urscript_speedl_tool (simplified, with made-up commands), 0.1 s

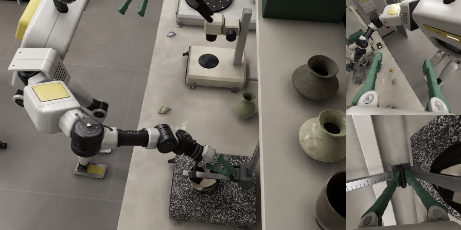R 233 1281 603, 83 46 -31, -47 88 4, 5. L -184 1007 1245, -43 43 -79, -68 42 60, 124. Camera 1465, 0 82 57, 100 0 0

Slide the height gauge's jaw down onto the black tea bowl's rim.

right: speedl(in_tool([-0.002, 0.021, 0.011, 0.00, 0.00, 0.00]), a=5)
right: rq_move(255)
left: speedl(in_tool([0.000, 0.000, 0.000, 0.00, 0.00, 0.00]), a=5)
left: rq_move(0)
